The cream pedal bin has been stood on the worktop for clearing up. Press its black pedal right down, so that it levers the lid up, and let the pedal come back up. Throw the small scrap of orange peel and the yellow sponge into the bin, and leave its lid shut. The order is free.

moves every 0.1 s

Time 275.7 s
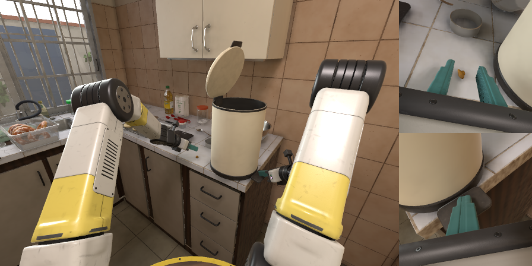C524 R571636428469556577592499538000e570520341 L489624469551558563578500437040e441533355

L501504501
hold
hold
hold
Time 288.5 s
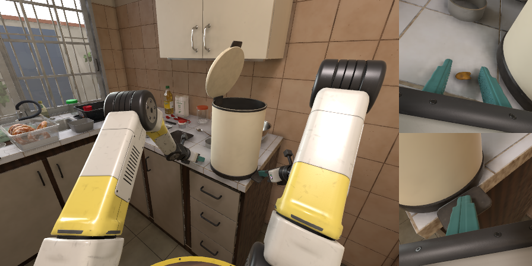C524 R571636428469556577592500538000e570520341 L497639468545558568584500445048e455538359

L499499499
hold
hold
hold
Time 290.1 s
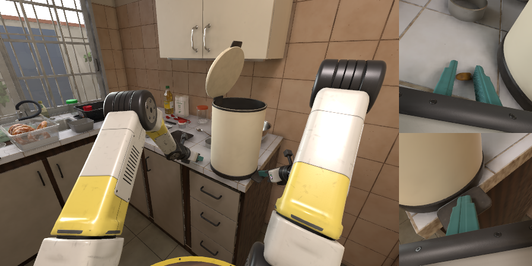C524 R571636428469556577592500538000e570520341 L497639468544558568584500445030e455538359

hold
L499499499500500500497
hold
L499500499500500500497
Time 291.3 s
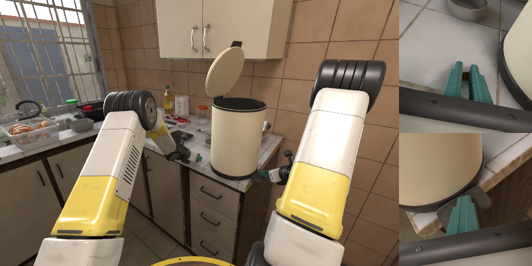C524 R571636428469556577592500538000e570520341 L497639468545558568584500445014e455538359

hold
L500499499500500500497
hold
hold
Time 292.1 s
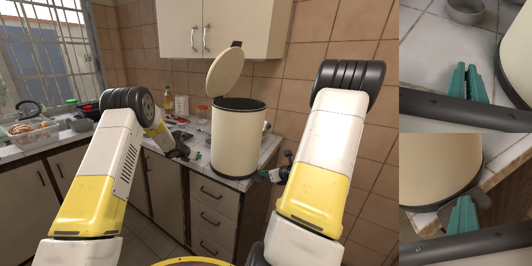C524 R571636428469556577592500538000e570520341 L497636467545558568583500445007e453535357

L498456486501503500500e487474480
L500452482500503499500e489471476
L501452480500503499500
L501452479500503500500
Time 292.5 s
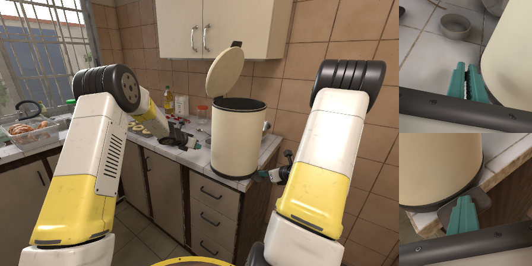C524 R571636428469556577592500538000e570520342 L497614460549557566581500441006e448522346

L502452479500503500500
L502452478501503499500
L502452478
L502452479500502499500
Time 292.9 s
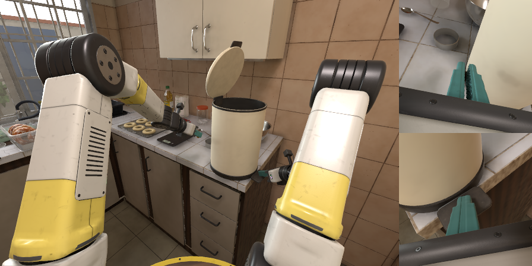C524 R571636428469556577592500538000e570520342 L498593451551556565579500438006e447510332

L503452479
L503453479
L505452479
L508453479
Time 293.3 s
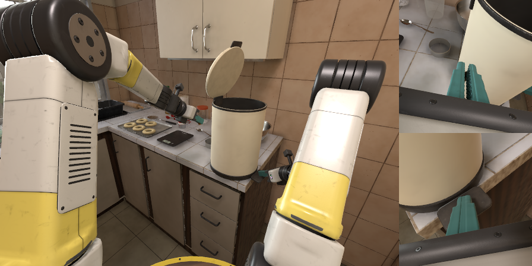C524 R571636428469556577592500538000e570520342 L500572442552556565578500437006e449502317

L511454479501500500500
L517455480
L523457483500499500500
L532464490500498499500
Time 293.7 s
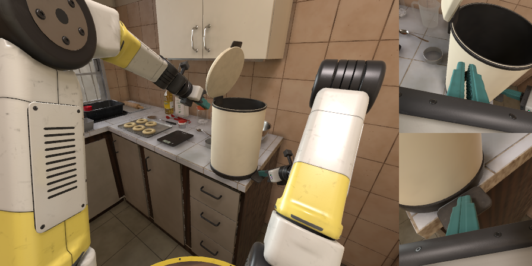C524 R571636429469556577592500538000e570520342 L507553434552555565578500438006e451497306

L540473498500497499500
L545484507501497499500
L547493514501497499500
L546501519501497499500
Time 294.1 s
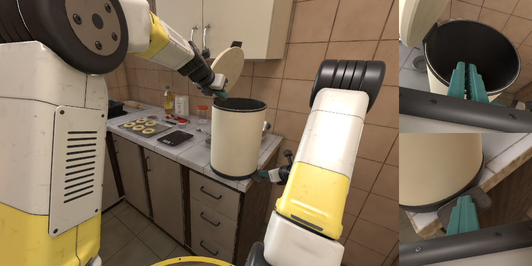C524 R571636429469556577592499538000e570520342 L526545437550554568581500441006e462499308

L544506521501497500500
L539511523
L534514522500499500500
L523515518499500500500
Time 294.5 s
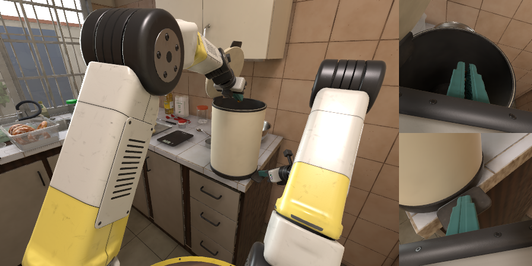C524 R571636429469556577592499538000e569520342 L544550447547555569582500443006e478506319

L513512511
L504506505
hold
hold
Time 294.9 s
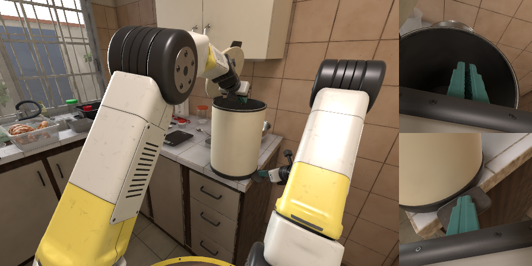C524 R571636428469556577592499538000e569520342 L548553451548555568582500443006e481509323

hold
L499499499
hold
L498499499
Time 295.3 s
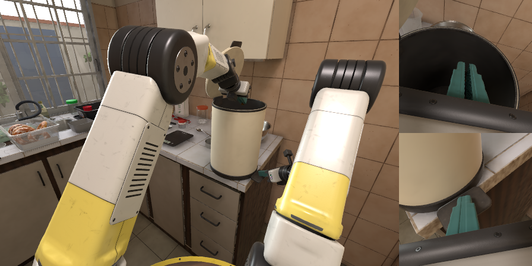C524 R571636428469556577592500538000e569520342 L548553451548555569582500443006e481509323

hold
hold
hold
hold
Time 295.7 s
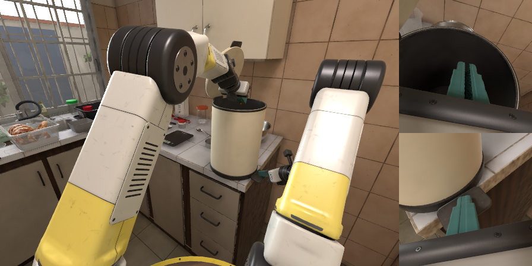C524 R571636428469556577592500538000e569520342 L547553451548555569582500443006e481509323

hold
hold
hold
hold
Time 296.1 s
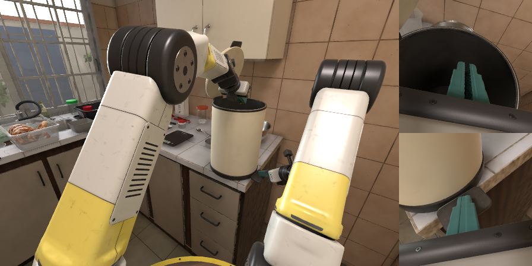C524 R571636428469556577592500538000e569520342 L547553451548555569582500443006e481509323

hold
L499499499
hold
hold
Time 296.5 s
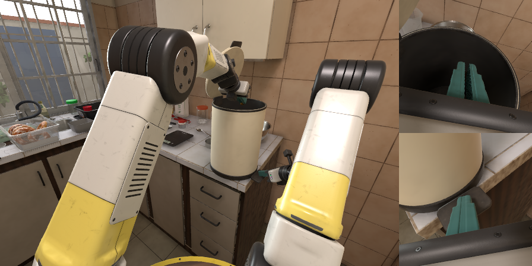C524 R571636428469556577592500538000e569520342 L547553451548555569582500443006e481509323

hold
hold
hold
L499499499500500500534
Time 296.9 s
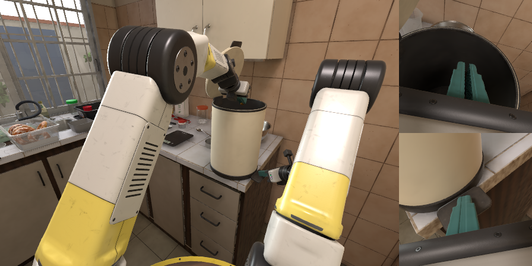C524 R571636428469556577592500538000e569520342 L547553451548555569582500443006e481509323

hold
hold
hold
L499499498
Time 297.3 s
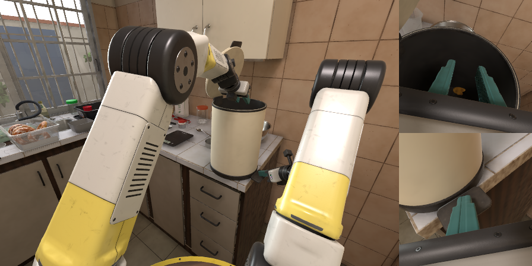C524 R571636428469556577592500538000e569520342 L547553451548555569582500443040e481509323

hold
L496495494
L492489488
L485486478
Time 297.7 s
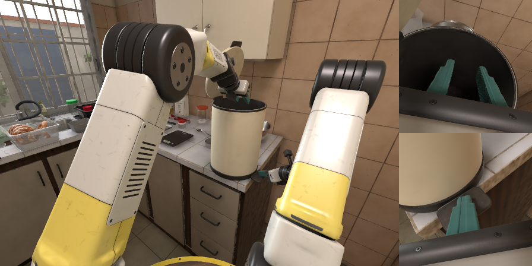C524 R571636428469556577592500538000e569520342 L546551449548555569582500443040e480508320

L478489467
L470489464501500500500
L463488468
R498503498 L459490471500500500500
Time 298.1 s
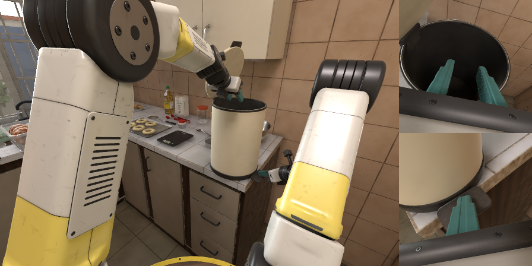C524 R571636429469556577592500538000e569520342 L536547437548554569582500443040e467499307

R498498498 L458492471
R499493499 L459494471
R499489499 L461495471
R499489498 L468496474
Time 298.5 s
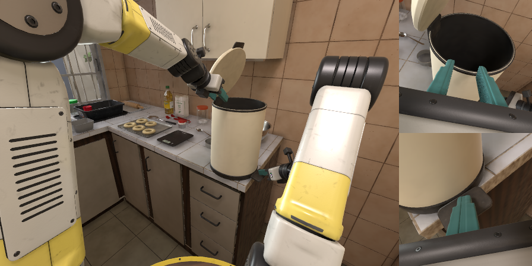C524 R571634428469557576592500538000e568518340 L518544424548554569582500443040e452494294

R499489499 L478498480
R500491499 L488499487
R499493499 L495499494
R499495499
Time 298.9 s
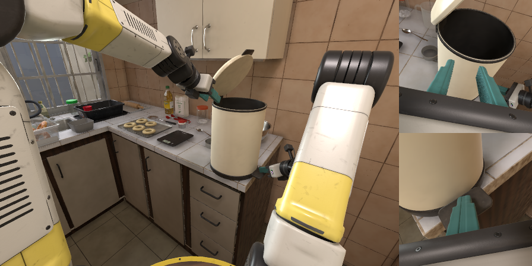C524 R571630428469557576592500538000e567516338 L510544417548554569582500443040e446494288

R499495499
R500493498
R500489497
R502484492500500500540
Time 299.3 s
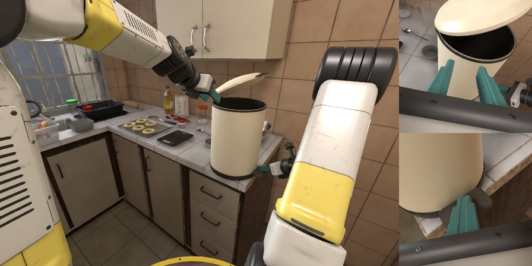C524 R571628428469557576592500538000e566514336 L510544417548554569582500443040e446494289

R505478484
R508475478
R509474476
R507477479
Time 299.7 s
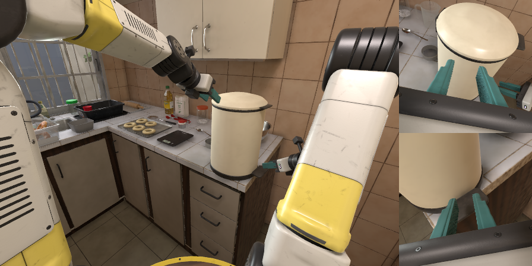C524 R574618420469557576593500538038e564508326 L510544417548554569582500443040e446494289

R505482485
R503490490
R501496495
hold
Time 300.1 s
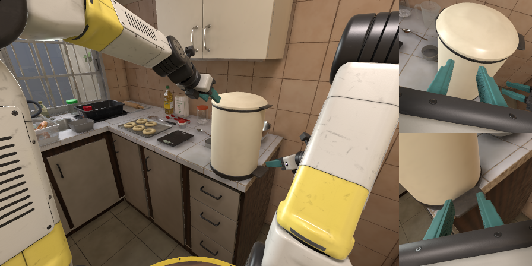C524 R576613415469557576592500538040e563505321 L510544417548554569582500443040e446494289

hold
hold
hold
L499499497
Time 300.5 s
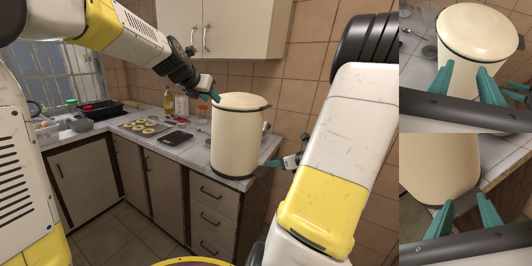C524 R576613415469557576592500538040e563505321 L510544417548554569582500443040e446494289

hold
hold
hold
hold
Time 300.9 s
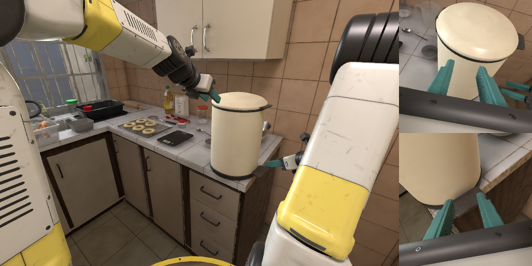C524 R576613415469557576592500538040e563505321 L510544417548554569582500443040e446494289

hold
hold
hold
hold
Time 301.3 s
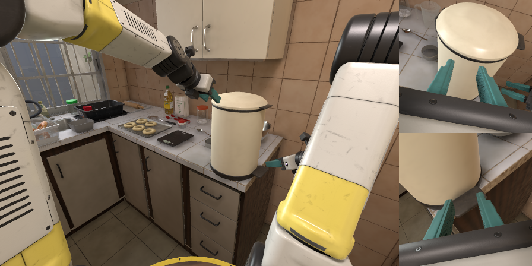C524 R576613415469557576592500538040e563505321 L510544417548554569582500443040e446494289

hold
hold
hold
hold
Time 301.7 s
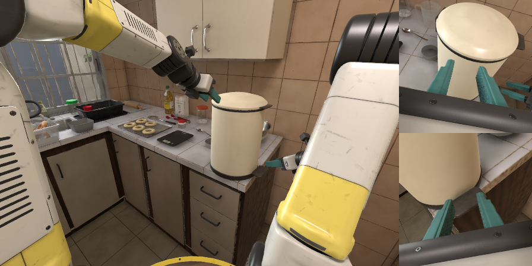C524 R576613415469557576592500538040e563505321 L510544417548554569582500443040e446494289

hold
hold
hold
hold
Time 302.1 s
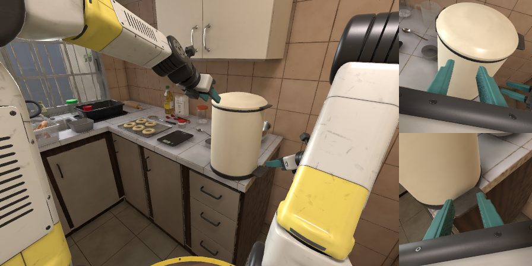C524 R576613415469557576592500538040e563505321 L510544417548554569582500443040e446494289

done
